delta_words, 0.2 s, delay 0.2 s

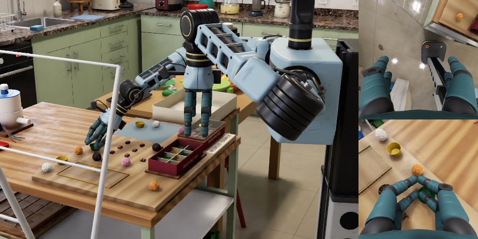R -293 657 1627, -60 77 -19, -31 0 95, 0, tips 18 -8 131, 19 5 131, -19 8 131, -19 -7 131. L 45 395 1116, 0 100 0, 11 0 99, 112, tips 19 66 131, 19 -66 131, -19 -66 131, -19 66 131. Base. Camera 708, 0 33 94, 100 0 0

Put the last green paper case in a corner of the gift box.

R right 49 up 38 near 31 tipnear 3 ccw 16 tipright 1t500501499i500498500m500496498r500504499 L tipaway 0 B500500500
